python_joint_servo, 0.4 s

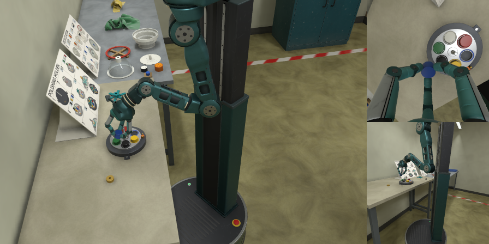R joints 42 -21 139 18 -63 157, 322 -171 131, 27 -18 -95, -89 33 -31, 27, tips 0 -21 152, 19 11 152, -19 11 152. Torso joints 779. Base. Camera 761 757 1018, -50 -57 -65, -73 68 -4
arm.servo_j([0.738, -0.360, 2.433, 0.306, -1.098, 2.743])
arm.gripper.move(0.027)
arm.move_thumb(0.000, -0.021, 0.152)
arm.move_index(0.019, 0.011, 0.152)
arm.move_middle(-0.019, 0.011, 0.152)
torso.move(0.779)
base.move(0.000, 0.000, 0.000)

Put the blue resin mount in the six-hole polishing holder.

arm.servo_j([1.088, -0.258, 2.422, 0.387, -1.501, 2.638])
arm.gripper.move(0.012)
arm.move_thumb(0.000, -0.013, 0.149)
arm.move_index(0.009, 0.006, 0.148)
arm.move_middle(-0.009, 0.006, 0.148)
